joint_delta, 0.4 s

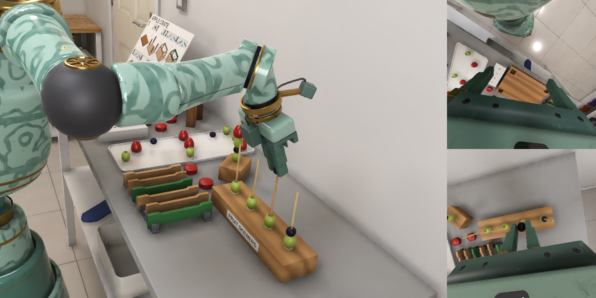R joints 106 112 -101 114 101 -83 -133, 330 -591 182, 36 -14 -92, -34 -94 1, 17. L joints 123 41 -92 144 146 -100 131, 255 138 282, 0 0 -100, 0 100 0, 110. Torso joints 365. Base. Camera -282 -969 548, 69 58 -43, 67 -74 8

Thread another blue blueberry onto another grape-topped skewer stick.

R496502471499471541490498 L511500505498514497500500 T495 B500500500
